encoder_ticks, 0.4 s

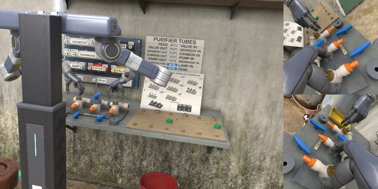R joints 53 65 -91 88 97 -70 -62, 447 -141 129, -1 -1 -100, -2 100 -1, 65, tips 15 7 124, 23 87 125, 6 87 125, -10 41 65, -22 40 58. L joints 52 53 -78 90 83 -80 -59, 444 133 127, -1 0 -100, -2 100 0, 64, tips 15 -7 124, 23 -86 125, 6 -86 125, -10 -40 66, -21 -39 59. Torso joints 641. Base. Camera -1054 -605 582, 95 19 -26, 21 -97 7
2655,2792,1017,3050,3157,1257,1338,65,15,7,124,23,87,125,6,87,125,-10,41,65,-22,40,58,2644,2647,1156,3073,2997,1140,1379,64,15,-7,124,23,-86,125,6,-86,125,-10,-40,66,-21,-39,59,641,0,0,2048

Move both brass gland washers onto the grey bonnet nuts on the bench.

2559,2807,1058,2934,3179,1255,1308,65,15,7,125,23,86,125,6,87,125,-10,41,66,-21,39,60,2541,2687,1199,2955,3021,1161,1348,64,15,-6,124,23,-86,125,6,-86,125,-10,-40,66,-21,-39,58,641,0,0,2048
